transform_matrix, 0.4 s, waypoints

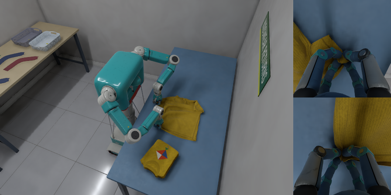R 367 -129 10, 0 0 -100, 71 -70 0, 5, tips 0 -10 120, 9 0 119, 0 9 120, -8 0 119. L 279 103 18, 0 0 -100, -71 -70 0, 5, tips 0 10 120, 10 0 120, 0 -9 119, -8 0 120. Base. Camera 658 -967 1383, -27 60 -75, 93 37 -4
right matrix: 0.701 0.714 -0.002 0.367 0.714 -0.701 0.002 -0.129 -0.001 -0.003 -1.000 0.010; gripper: 0.005; thumb: 0.000 -0.010 0.120; index: 0.009 0.000 0.119; middle: 0.000 0.009 0.120; ring: -0.008 0.000 0.119
left matrix: 0.702 -0.712 0.000 0.279 -0.712 -0.702 0.001 0.103 -0.001 0.000 -1.000 0.018; gripper: 0.005; thumb: 0.000 0.010 0.120; index: 0.010 0.000 0.120; middle: 0.000 -0.009 0.119; ring: -0.008 0.000 0.120
base: 0.000 0.000 0.000

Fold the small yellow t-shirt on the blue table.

right matrix: 0.701 0.713 -0.002 0.367 0.713 -0.701 0.001 -0.129 0.000 -0.002 -1.000 0.020; gripper: 0.000; thumb: 0.000 0.012 0.103; index: -0.022 0.000 0.092; middle: 0.000 -0.023 0.091; ring: 0.022 0.000 0.091
left matrix: 0.702 -0.712 -0.001 0.284 -0.712 -0.702 0.001 0.109 -0.001 0.000 -1.000 0.040; gripper: 0.000; thumb: 0.000 -0.013 0.102; index: -0.023 0.000 0.090; middle: 0.000 0.023 0.091; ring: 0.024 0.000 0.090
